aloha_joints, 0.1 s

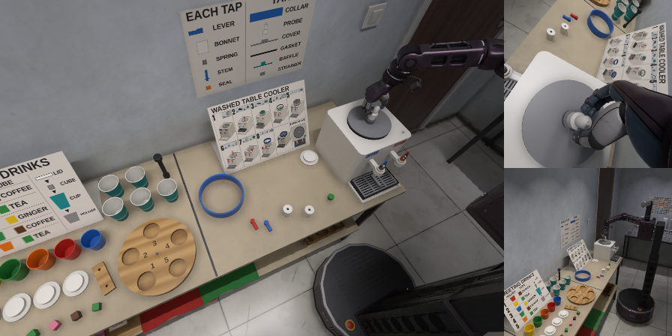R joints 98 22 -111 76 108 -61 -24, 542 -46 297, -11 -36 -93, 27 89 -37, 29, tips 12 18 104, 20 60 105, 6 61 105, -9 34 55, -18 34 49. Torso joints 781. Base. Camera 108 670 988, 47 -24 -85, -42 -91 2
[1.707, 0.381, -1.935, 1.325, 1.888, -1.061, -0.421, 0.36, 0.012, 0.018, 0.104, 0.020, 0.060, 0.105, 0.006, 0.061, 0.105, -0.009, 0.034, 0.055, -0.018, 0.034, 0.049, 0.781, 0.000, 0.000, 0.000]

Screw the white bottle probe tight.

[1.677, 0.351, -1.890, 1.251, 1.977, -1.172, -0.959, 0.36, 0.013, 0.018, 0.104, 0.020, 0.060, 0.105, 0.006, 0.061, 0.105, -0.009, 0.034, 0.055, -0.018, 0.034, 0.049, 0.781, 0.000, 0.000, 0.000]
